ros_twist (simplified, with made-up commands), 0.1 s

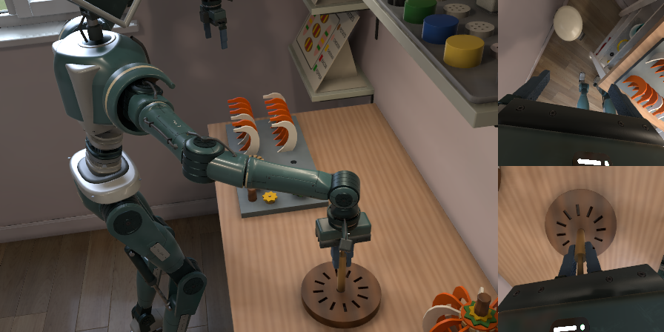R 271 -749 977, 0 0 -100, -92 39 0, 17. L 507 260 1105, 0 0 -100, 0 -100 0, 110. Base. Camera -308 -1430 1902, 38 71 -59, 85 -52 -7

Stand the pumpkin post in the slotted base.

right_twist: {linear: {x: -0.001, y: 0.000, z: -0.010}, angular: {x: 0.00, y: 0.00, z: 0.00}}
right_gripper: {position: 0.000}
left_twist: {linear: {x: 0.000, y: 0.000, z: 0.000}, angular: {x: 0.00, y: 0.00, z: 0.00}}
left_gripper: {position: 0.110}
cmd_vel: {linear: {x: 0.000, y: 0.000}, angular: {z: 0.00}}
